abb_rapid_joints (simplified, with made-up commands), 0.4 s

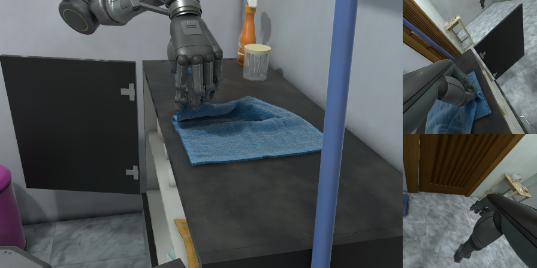R joints 20 36 83 34 -66 2, 688 -495 870, 0 0 -100, 100 0 0, 114, tips 18 -13 147, 25 124 148, 5 125 149, -15 125 145, -33 123 122. L joints 3 32 112 55 -77 -31, 509 337 872, 4 -3 -100, -70 71 -5, 0, tips 17 -48 148, 30 -60 150, 3 -62 151, -15 -57 145, -33 -60 130. Torso joints 833. Camera 856 -268 1162, -40 79 -46, 88 47 4
T_ROB_R: MoveAbsJ [20.1,35.6,82.9,34.2,-66.4,1.9], v10, fine, tool0;
T_ROB_R: g_MoveTo 114.2;
T_ROB_R: Set_thumb [17.7,-12.6,147.0];
T_ROB_R: Set_index [25.1,124.1,148.4];
T_ROB_R: Set_middle [4.7,124.6,149.1];
T_ROB_R: Set_ring [-14.9,125.1,144.7];
T_ROB_R: Set_little [-33.4,122.9,122.4];
T_ROB_L: MoveAbsJ [2.6,32.0,112.4,55.0,-76.8,-30.7], v10, fine, tool0;
T_ROB_L: g_MoveTo 0.0;
T_ROB_L: Set_thumb [16.8,-48.4,147.8];
T_ROB_L: Set_index [30.1,-60.3,149.8];
T_ROB_L: Set_middle [3.4,-61.9,150.7];
T_ROB_L: Set_ring [-14.7,-56.9,145.1];
T_ROB_L: Set_little [-33.0,-60.0,130.4];
Set_torso [832.9];

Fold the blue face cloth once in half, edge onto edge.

T_ROB_R: MoveAbsJ [20.0,35.7,83.1,34.3,-66.4,2.0], v10, fine, tool0;
T_ROB_L: MoveAbsJ [8.2,24.0,108.1,49.0,-81.0,-33.4], v150, fine, tool0;
T_ROB_L: Set_thumb [21.7,-78.6,134.5];
T_ROB_L: Set_index [23.0,-42.3,141.7];
T_ROB_L: Set_middle [5.5,-49.0,144.4];
T_ROB_L: Set_ring [-14.7,-56.8,145.1];
T_ROB_L: Set_little [-32.9,-60.5,130.4];
